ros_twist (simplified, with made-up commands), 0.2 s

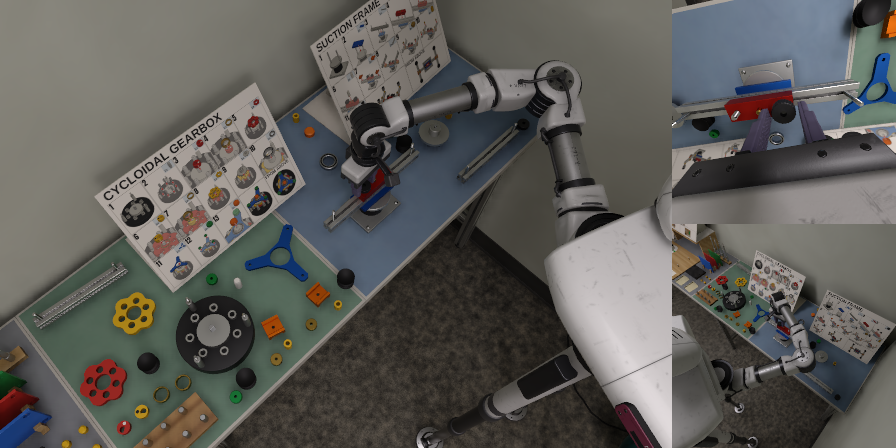R 648 248 148, 1 0 -100, -44 90 -1, 39. Base. Camera 79 569 1227, 41 -19 -89, -39 -92 1

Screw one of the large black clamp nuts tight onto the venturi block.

twist: {linear: {x: -0.002, y: -0.001, z: 0.002}, angular: {x: -0.01, y: 0.00, z: 2.04}}
gripper: {position: 0.039}
cmd_vel: {linear: {x: 0.000, y: 0.000}, angular: {z: 0.00}}
